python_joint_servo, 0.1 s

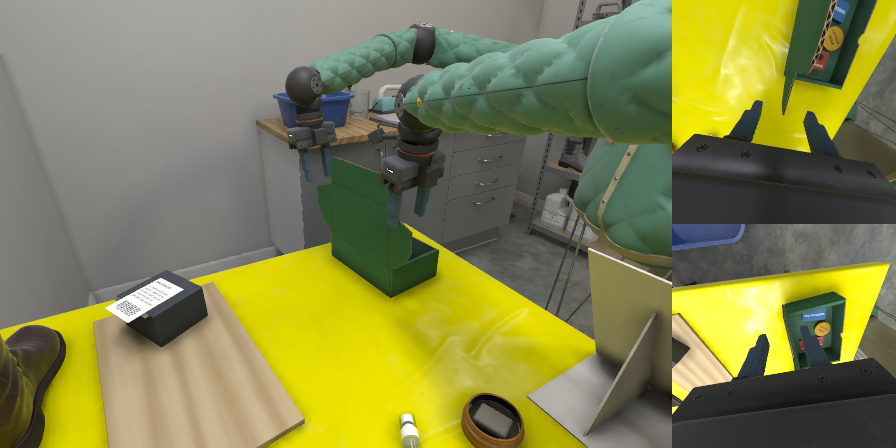R joints 105 23 -108 87 113 -80 -75, 824 2 975, -13 6 -99, -72 -69 5, 44. L joints 117 58 -116 129 99 -71 -159, 606 223 975, 5 -14 -99, -72 -69 6, 58. Torso joints 596. Base. Camera 634 873 1267, 15 -89 -44, -99 -16 -1
right.servo_j([1.841, 0.405, -1.882, 1.523, 1.972, -1.395, -1.306])
right.gripper.move(0.044)
left.servo_j([2.043, 1.021, -2.025, 2.253, 1.729, -1.237, -2.783])
left.gripper.move(0.058)
torso.move(0.596)
base.move(0.000, 0.000, 0.000)

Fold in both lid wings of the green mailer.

right.servo_j([1.833, 0.406, -1.884, 1.524, 1.966, -1.391, -1.305])
right.gripper.move(0.028)
left.servo_j([2.033, 1.020, -2.028, 2.254, 1.716, -1.229, -2.770])
left.gripper.move(0.028)
